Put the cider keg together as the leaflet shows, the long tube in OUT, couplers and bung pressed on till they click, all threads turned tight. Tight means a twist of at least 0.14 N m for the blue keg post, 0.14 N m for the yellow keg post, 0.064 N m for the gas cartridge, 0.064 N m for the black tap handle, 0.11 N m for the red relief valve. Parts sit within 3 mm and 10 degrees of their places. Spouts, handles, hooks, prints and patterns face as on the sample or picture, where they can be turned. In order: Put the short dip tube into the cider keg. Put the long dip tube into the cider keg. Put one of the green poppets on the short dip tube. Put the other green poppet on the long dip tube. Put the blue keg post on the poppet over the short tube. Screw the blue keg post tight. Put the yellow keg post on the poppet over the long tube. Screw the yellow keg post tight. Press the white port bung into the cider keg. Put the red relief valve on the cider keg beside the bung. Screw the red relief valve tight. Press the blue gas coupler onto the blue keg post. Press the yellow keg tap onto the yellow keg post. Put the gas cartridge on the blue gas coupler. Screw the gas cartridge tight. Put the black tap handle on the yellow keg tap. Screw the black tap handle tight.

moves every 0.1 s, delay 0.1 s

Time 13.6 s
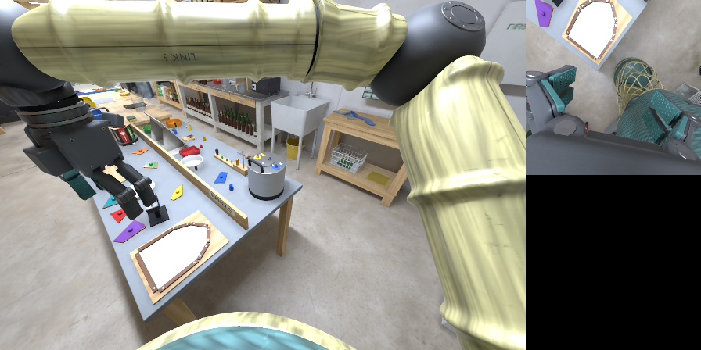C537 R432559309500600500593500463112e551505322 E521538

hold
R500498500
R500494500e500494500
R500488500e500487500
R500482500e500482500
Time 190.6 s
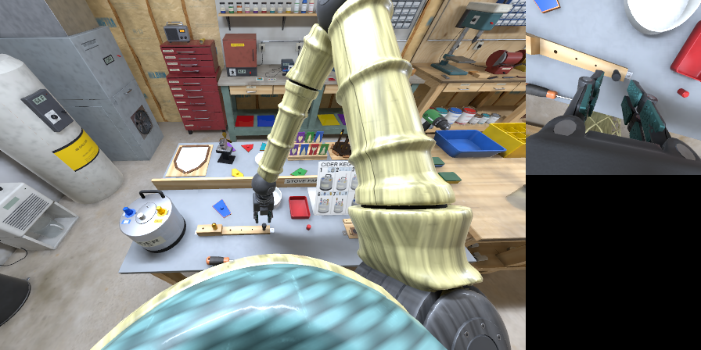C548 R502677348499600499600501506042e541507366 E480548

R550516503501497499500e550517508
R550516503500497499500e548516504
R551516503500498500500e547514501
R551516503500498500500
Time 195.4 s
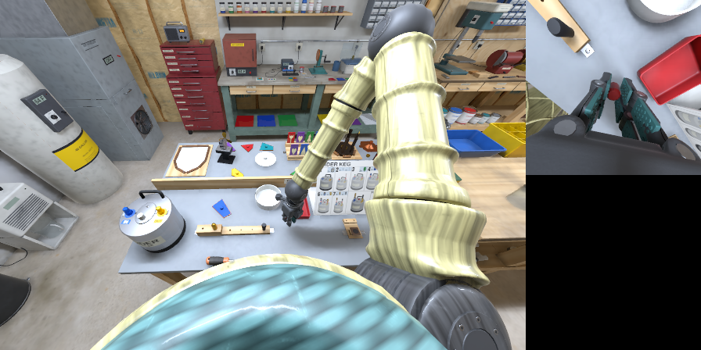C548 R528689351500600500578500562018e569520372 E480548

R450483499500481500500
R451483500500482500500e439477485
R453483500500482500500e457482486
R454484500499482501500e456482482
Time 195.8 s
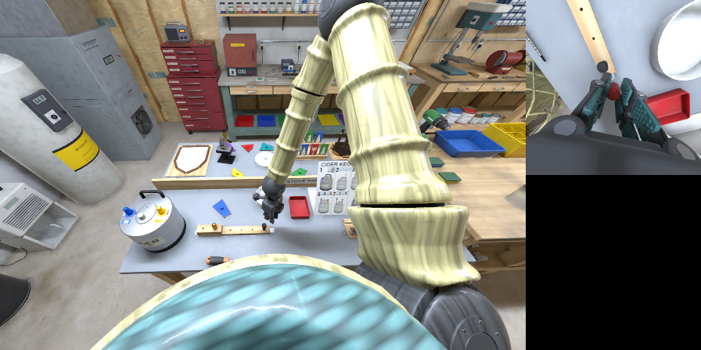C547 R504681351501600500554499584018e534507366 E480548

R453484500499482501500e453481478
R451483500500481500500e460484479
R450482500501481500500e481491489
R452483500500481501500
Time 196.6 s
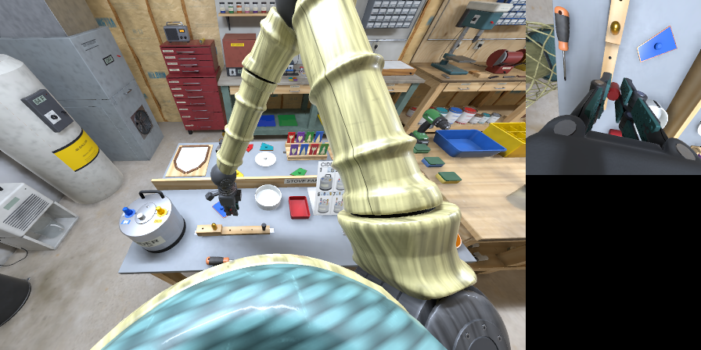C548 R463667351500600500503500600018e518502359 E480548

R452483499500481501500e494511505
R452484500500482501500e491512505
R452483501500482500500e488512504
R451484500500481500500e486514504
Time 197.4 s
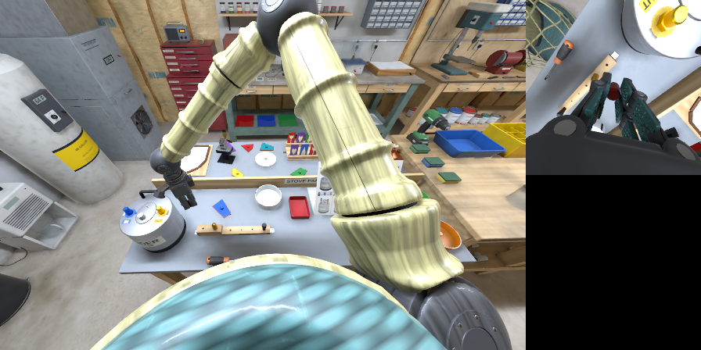C547 R420652351500600500447501585018e509513363 E480548

R451485500501481500500e476516499
R451489499501482501500e474518498
R451496499500482501500e470523497
R451505500500481501500e467528496
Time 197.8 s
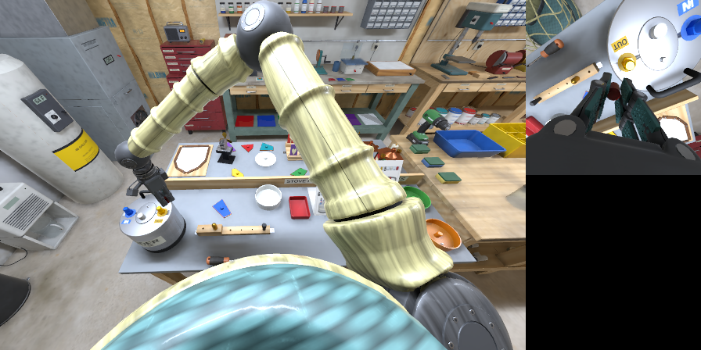C547 R398646351501600500425501566018e498521363 E480548

R454513501501482501500e468532496
R459518500501483501500e472538499
R470518500501487501500e479534500
R480515500501490501500e484521497
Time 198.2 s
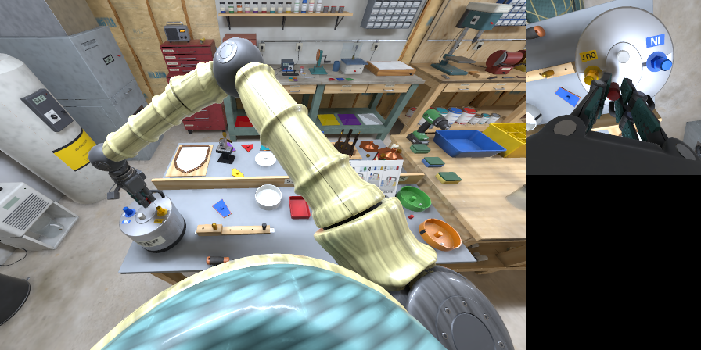C547 R378650351501600499410501543018e484536362 E480548

R490509499
R497503499
R501500500500500500500
hold
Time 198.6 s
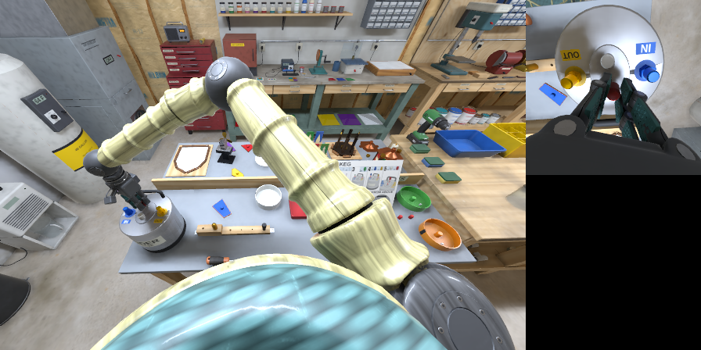C547 R372654351500600500406500535018e479541361 E480548

hold
hold
R500500500
R501501502
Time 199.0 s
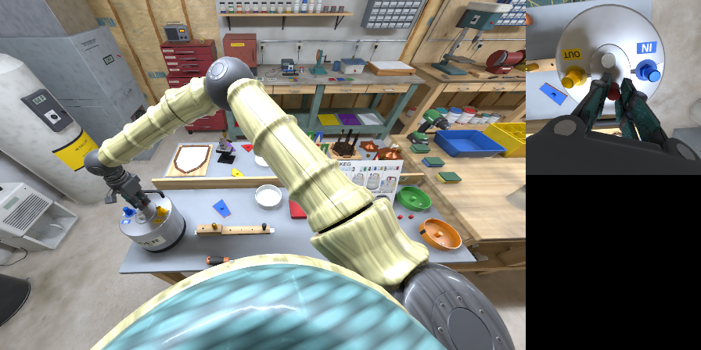C547 R373654351500600500406500535018e480541361 E480548

R503503506
R503505508
R501506504
R500505500
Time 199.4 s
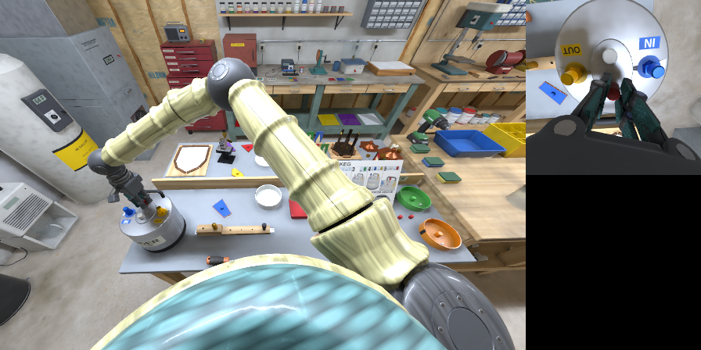C547 R373655354500600500406500535018e480542362 E480548

hold
hold
hold
R500501501500494500500
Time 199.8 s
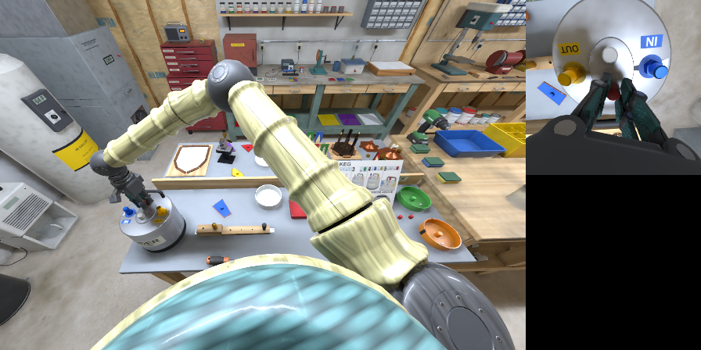C547 R374657354500600500406500535018e480543362 E480548

R500502501500488500500
R500502500500485500500
R501502500500484500500e503507504
R501504500500489500500
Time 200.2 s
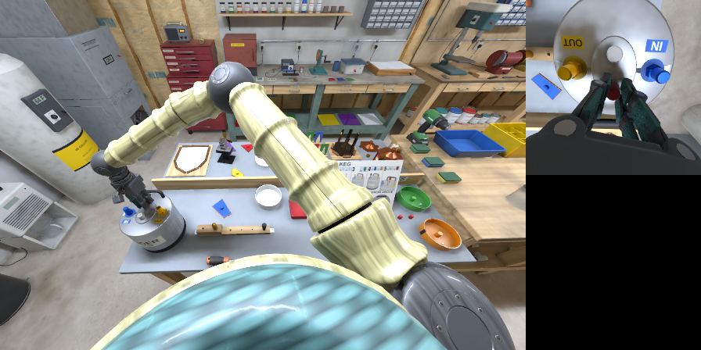C547 R374657354500600500402500520018e480544362 E480548

R500505500
R500504500
hold
hold
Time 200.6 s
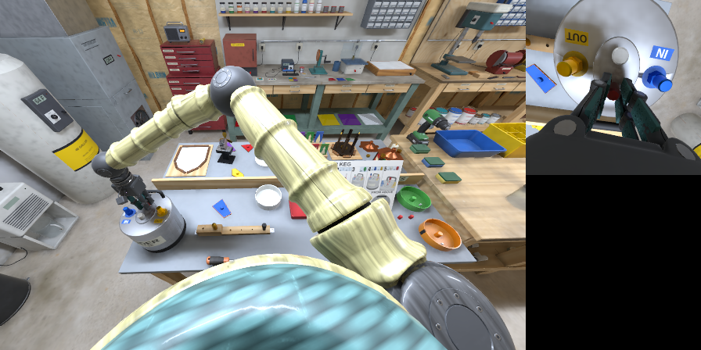C547 R374659354500600500401500511019e481546363 E480548

R500501501500522500500e498495497
R500501501500545500500
R500501500500552501500e493484491
R501501500500553500500
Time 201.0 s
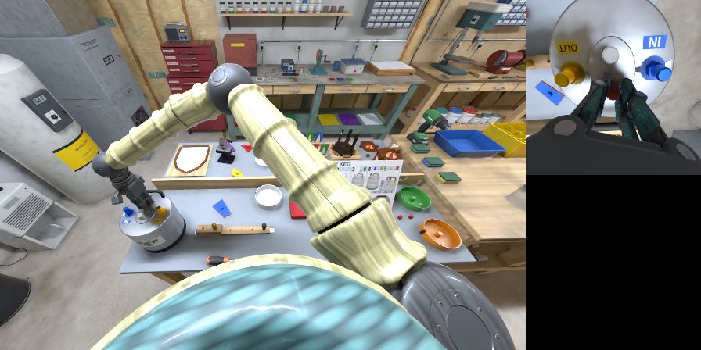C547 R373659354500600499409501542018e479544361 E480548

R501501501500552500500e492484489
R500501500500552500500
R501501500500553500500e490484487
R501501500500553500500
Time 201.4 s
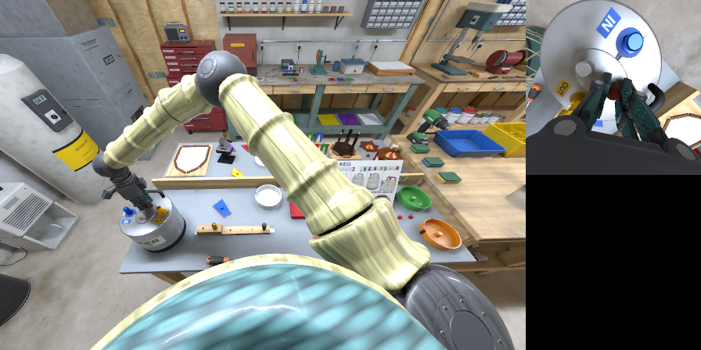C547 R373659354500600499466500594018e475537357 E480548

R501501500500552500500e488482483
R501501500500552499500
R501501500500552499500e486485481
R501501500500551500500
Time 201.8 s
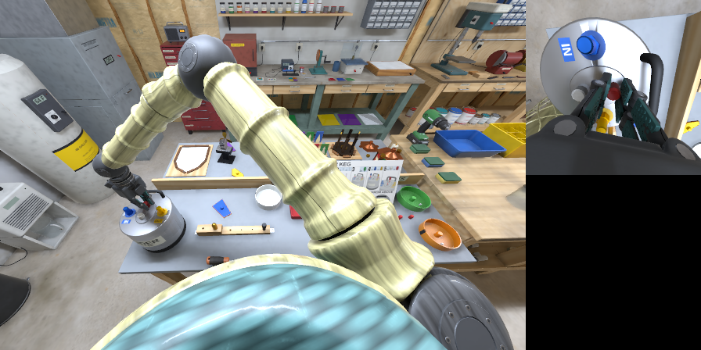C547 R373659354500600500544500590018e470529349 E480548

R501501500500549500500
R501501500500546500500e488489482
R501501500500543500500e496497494
R501501500499543500500e500502502
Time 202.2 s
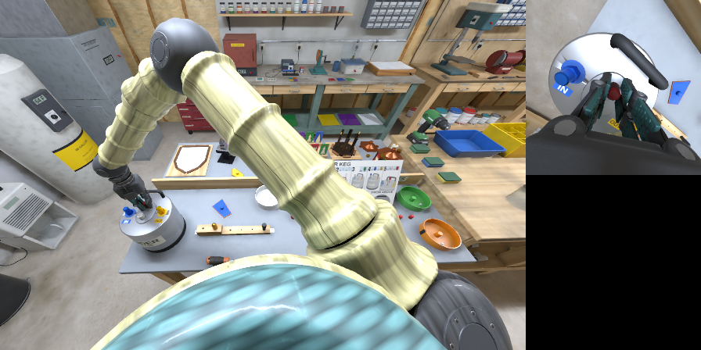C547 R374659354500600500593500536018e465523341 E480548

R500501499499543500500e500501501
R500501499500543500500e498500498
R500501499500543500500e500501500
R500501499499543500500e502502503
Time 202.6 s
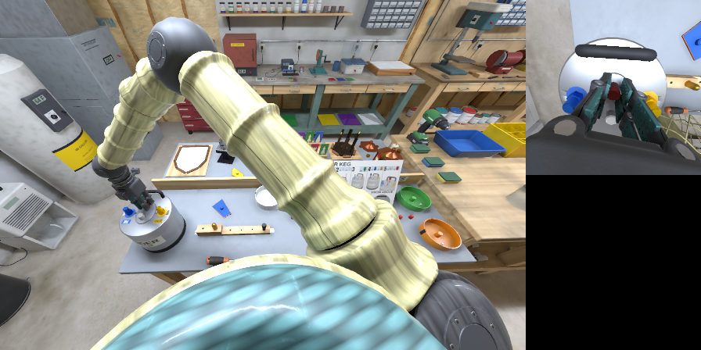C547 R373659354500600500593500463018e465523341 E480548

R500501499499543500500e500501501
R500501499500536500511e500501501
R500501499500522500500e502502503
R500500499499499500500e509509513
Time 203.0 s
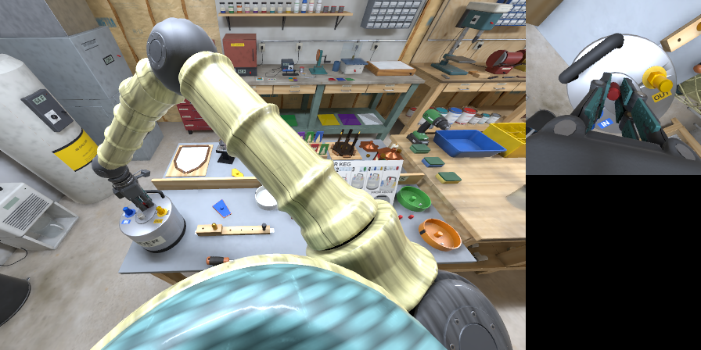C547 R374659354500600500558500419030e465524342 E480548

R500499500500471500500e515515522
R500500501500452500500
R500500501500446500500e515519522
R500500500500446500500
